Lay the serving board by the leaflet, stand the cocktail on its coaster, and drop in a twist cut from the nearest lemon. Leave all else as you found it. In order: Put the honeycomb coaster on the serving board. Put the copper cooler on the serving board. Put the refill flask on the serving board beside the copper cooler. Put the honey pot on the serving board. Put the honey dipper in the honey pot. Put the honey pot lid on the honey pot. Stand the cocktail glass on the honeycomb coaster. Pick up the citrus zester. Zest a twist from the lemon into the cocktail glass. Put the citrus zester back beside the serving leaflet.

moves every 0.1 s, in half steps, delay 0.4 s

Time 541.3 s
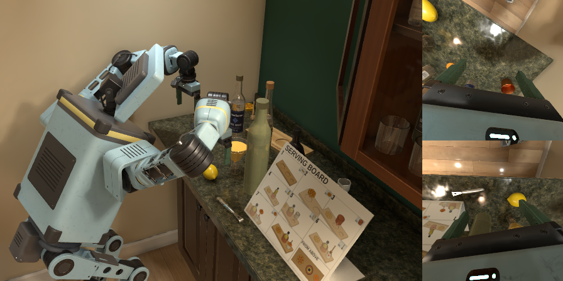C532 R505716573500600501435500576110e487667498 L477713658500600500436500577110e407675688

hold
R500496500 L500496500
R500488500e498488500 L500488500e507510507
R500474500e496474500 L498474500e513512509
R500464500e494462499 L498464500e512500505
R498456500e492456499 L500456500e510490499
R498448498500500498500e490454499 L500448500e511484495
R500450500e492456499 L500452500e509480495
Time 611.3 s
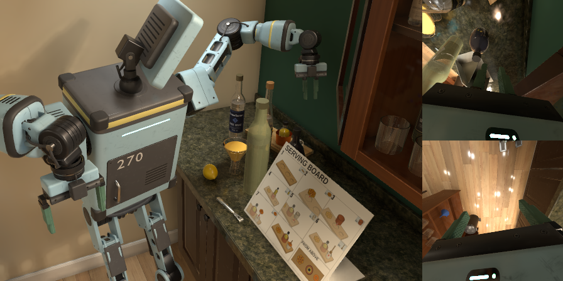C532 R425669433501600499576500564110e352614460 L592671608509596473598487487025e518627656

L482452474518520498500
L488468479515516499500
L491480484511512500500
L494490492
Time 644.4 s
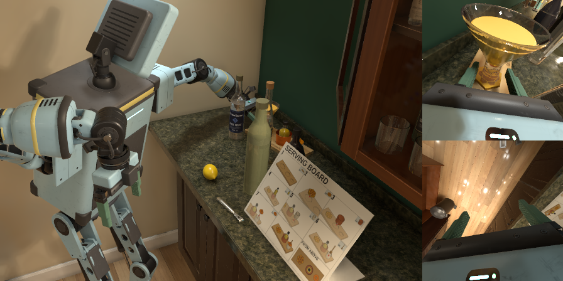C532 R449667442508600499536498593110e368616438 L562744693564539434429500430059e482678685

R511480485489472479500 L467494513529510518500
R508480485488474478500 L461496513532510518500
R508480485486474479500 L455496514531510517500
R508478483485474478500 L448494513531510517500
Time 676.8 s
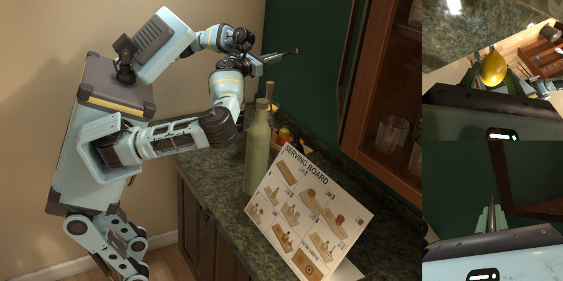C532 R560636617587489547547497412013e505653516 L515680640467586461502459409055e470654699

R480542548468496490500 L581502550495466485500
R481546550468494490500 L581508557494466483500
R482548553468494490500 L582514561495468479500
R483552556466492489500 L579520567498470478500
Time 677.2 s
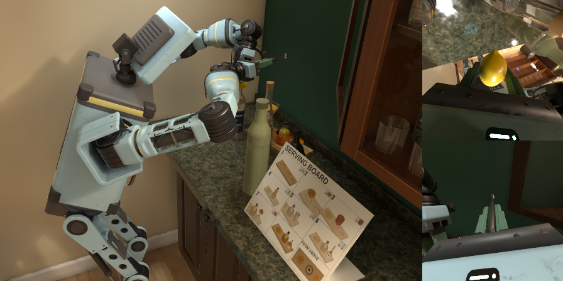C532 R554645627584493554550471419013e505650522 L531676648481584450524454414055e472654696

R483556556467490492500 L574524571500472477500
R484560552469488492500e491490546 L570528574501472475500
R484562552469486490500e492494544 L564530578504472474500
R483566549469484490500e496506537 L556532577505474476500
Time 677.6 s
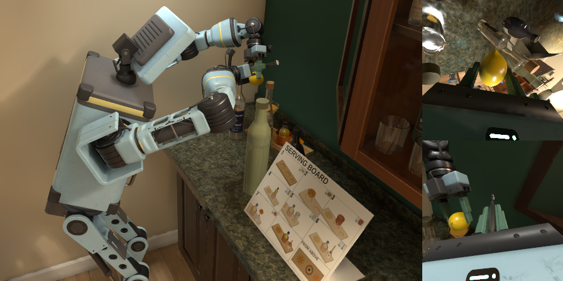C532 R550655638581501558550448431013e504648531 L549678661506583444537447424055e473657696

R484570547471482493500e496508537 L548530572504478478500
R487574544471480493500e499514532 L537528559505482482500
R491576541471478491500e500518534 L526520544502482490500
R498584538473478492500e500520534 L513512522486464510500
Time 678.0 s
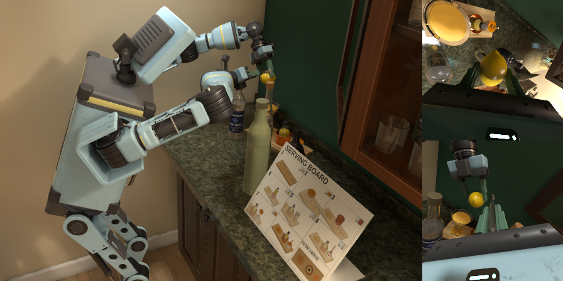C532 R546668650576510565551430451013e502647541 L564685677532580449542440432055e472661699

R508584540476478491500e498526538 L504502506466444528500
R524584543476480484500e501544543 L500500500458434537500
R540570547481482478500 L500498500455432540500
R548540548488486476500 L501498498455432539500
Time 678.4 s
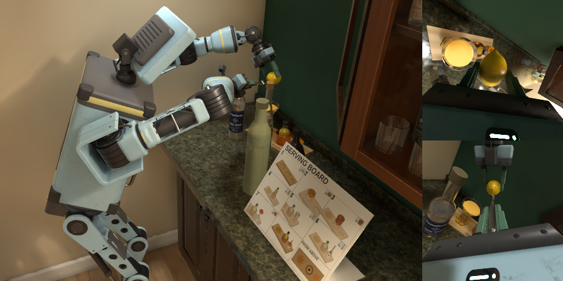C532 R544685660566521572552418476013e502651549 L571690688546577456547437439055e471664702

R548520548493490474500 L499502497455432540500
R536498540498494478500 L498498499457432539500
R522492528500496483500 L498498499456432541500
R510492512 L498498499455432540500
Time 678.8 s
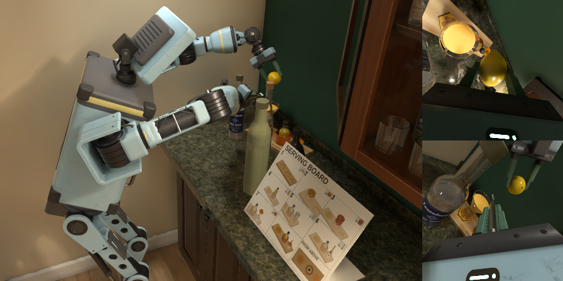C532 R551701670558525577543410497013e502662559 L571690688547577456583445492055e470663702

L500498500455430540500
L500498500455430539500
R500498500 L501498498459438536500e494488498
L500500500474462522500
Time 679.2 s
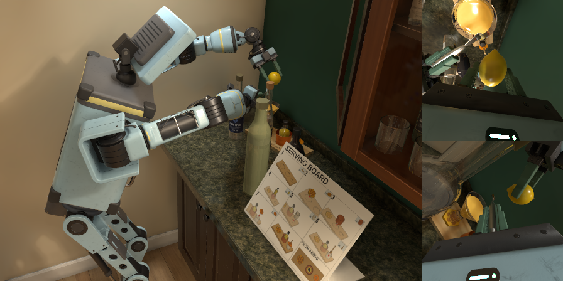C532 R558702677558518579529404501013e500669565 L571690688546577456584478550055e470662702

hold
L500502500499498502500
hold
hold
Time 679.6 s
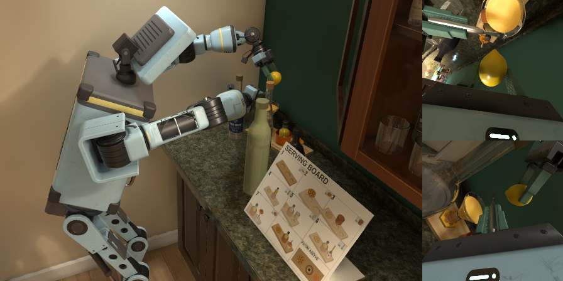C532 R558701677558518579529404500013e500669565 L571690688547577456550518585055e470660702

hold
hold
hold
Re505514491
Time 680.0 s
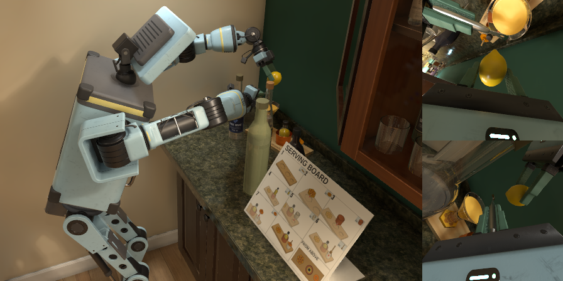C532 R558701677558518579529404500013e500669565 L571690688547577456548520586055e470660702

hold
R500496500502500501500e507516494
R501482498503500503500e505504491 L496498500
R503472497504500506500e503488493 L494498500
R501464498506498507500 L494496500
R500470500506498507500 L494502500
